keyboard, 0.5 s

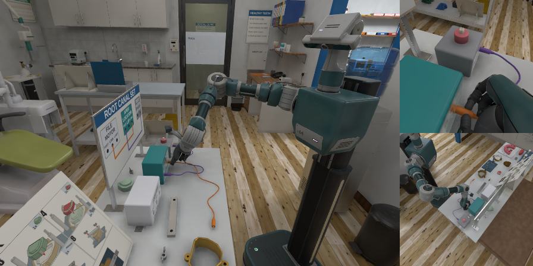R -124 548 798, -46 87 -18, 1 21 98, 0, tips 18 36 105, 18 57 108, 7 45 63, -11 43 56, -22 42 51. Base. Camera 1424, 1 43 90, 100 -2 0

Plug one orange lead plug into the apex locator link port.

> z6 thumb -1 -15 7 index -2 14 7
